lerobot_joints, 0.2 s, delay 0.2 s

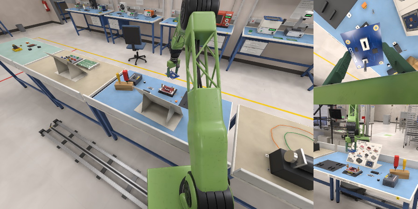R joints 2 46 87 0 47 -32, 954 -28 233, 0 1 -100, -50 87 1, 87. Torso joints 816. Base. Camera 19 188 852, 67 -5 -74, -8 -100 0
{"j1.pos": 1.9, "j2.pos": 46.1, "j3.pos": 87.4, "j4.pos": 0.4, "j5.pos": 46.8, "j6.pos": -32.3, "grip.pos": 83, "t1.pos": 815.6, "forward.pos": 0.0, "left.pos": 0.0, "turn_left.pos": 0.0}

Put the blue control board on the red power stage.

{"j1.pos": 0.4, "j2.pos": 49.1, "j3.pos": 83.9, "j4.pos": 0.2, "j5.pos": 47.0, "j6.pos": -53.9, "grip.pos": 74, "t1.pos": 815.6, "forward.pos": 0.0, "left.pos": -0.1, "turn_left.pos": 0.0}
